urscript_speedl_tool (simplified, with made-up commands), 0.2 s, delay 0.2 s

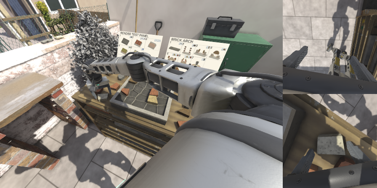R -254 460 423, 0 100 1, -92 0 -38, 84. L -494 140 -90, 0 100 0, 55 0 83, 110. Base. Head -37 47. Camera 499, 0 73 68, 100 0 0

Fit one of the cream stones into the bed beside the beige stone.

right: speedl(in_tool([0.000, 0.000, 0.002, 0.00, 0.00, 0.00]), a=5)
right: rq_move(119)
left: speedl(in_tool([0.000, 0.000, 0.000, 0.00, 0.00, 0.00]), a=5)
left: rq_move(0)
set_base([0.000, 0.000, 0.00])
set_head([0.00, 0.00])
